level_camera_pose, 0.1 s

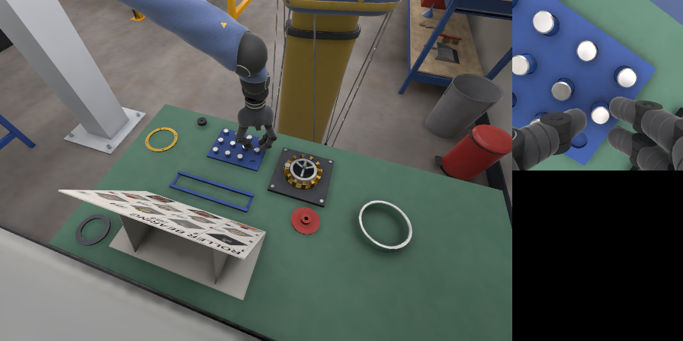R 0 652 551, 1 100 0, 98 -1 18, 20, tips 0 -22 177, 15 20 178, -15 20 178. Base. Camera 707, 0 83 56, 100 0 0
R500663388501600500598499518020t500500500i500500500m500500500 B500500500

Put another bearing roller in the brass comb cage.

R500663388501600500598500518020t500501500
